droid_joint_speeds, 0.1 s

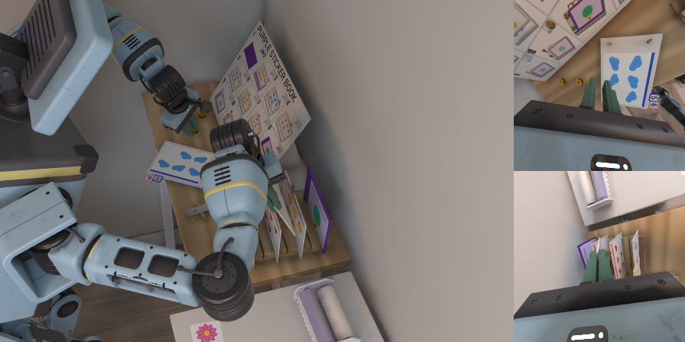R joints 123 58 -85 118 73 -102 -12, 502 -326 1065, 36 -27 -89, -85 31 -43, 2. L joints 125 24 -110 104 -104 73 16, 532 96 929, 33 6 -94, -86 -38 -33, 13. Torso joints 429. Base. Camera -68 -1040 2154, 40 55 -73, 83 -55 4

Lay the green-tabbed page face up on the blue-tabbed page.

[0.00, 0.12, 0.08, 0.80, -0.61, 0.02, 0.72, 1.00, 0.00, 0.00, 0.00, 0.00, 0.00, 0.00, 0.00, 0.88, 0.000, 0.000, 0.000, 0.00]
